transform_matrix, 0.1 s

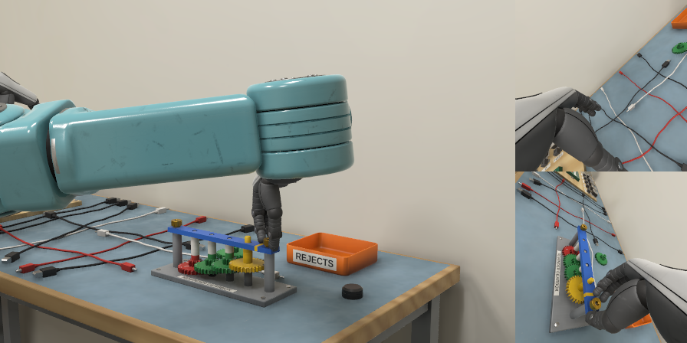R 533 -245 94, 1 -1 -100, 63 78 0, 25, tips 15 28 125, 23 68 125, 7 68 125. L 460 292 205, 0 0 -100, -100 0 0, 96, tips 15 12 123, 21 -106 124, 4 -106 125. Base. Camera -270 -860 375, 77 61 -17, 62 -78 -1
right matrix: -0.779 0.627 0.005 0.533 0.627 0.779 -0.008 -0.245 -0.009 -0.003 -1.000 0.094; gripper: 0.025; thumb: 0.015 0.028 0.125; index: 0.023 0.068 0.125; middle: 0.007 0.068 0.125
left matrix: 0.001 -1.000 -0.002 0.460 -1.000 -0.001 -0.001 0.292 0.001 0.002 -1.000 0.205; gripper: 0.096; thumb: 0.015 0.012 0.123; index: 0.021 -0.106 0.124; middle: 0.004 -0.106 0.125
base: 0.000 0.000 0.000

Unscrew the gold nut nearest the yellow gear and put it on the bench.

right matrix: -0.497 0.868 0.001 0.531 0.868 0.497 0.001 -0.244 0.000 0.001 -1.000 0.095; gripper: 0.024; index: 0.024 0.067 0.126; middle: 0.007 0.066 0.125
left matrix: 0.001 -1.000 -0.001 0.460 -1.000 -0.001 0.000 0.292 0.000 0.001 -1.000 0.206
